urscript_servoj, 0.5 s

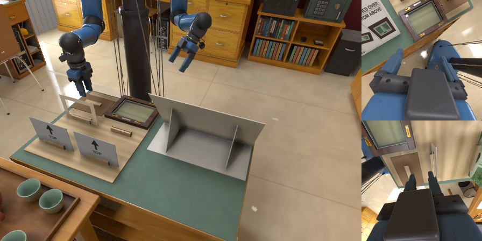R joints 16 6 100 1 -108 -68, 445 -315 159, -4 4 -100, 79 -62 -5, 34. L joints 3 -5 117 35 -103 -70, 415 108 222, 11 -55 -83, -98 -20 0, 94. Torso joints 787. Base. Camera 1388 -208 772, -70 26 -66, 30 95 5
servoj([0.2810, 0.0996, 1.7393, 0.0246, -1.8876, -1.1805]) # right
rq_move(163) # right
servoj([0.0468, -0.0959, 2.0403, 0.6029, -1.7981, -1.2303]) # left
rq_move(0) # left
set_torso([0.787])
set_base([0.000, 0.000, 0.0000])

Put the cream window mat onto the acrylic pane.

servoj([0.4263, 0.1264, 1.7124, -0.0033, -1.8420, -1.3318]) # right
servoj([0.0474, -0.0966, 2.0412, 0.6026, -1.7984, -1.2308]) # left
set_base([0.000, 0.000, -0.0003])
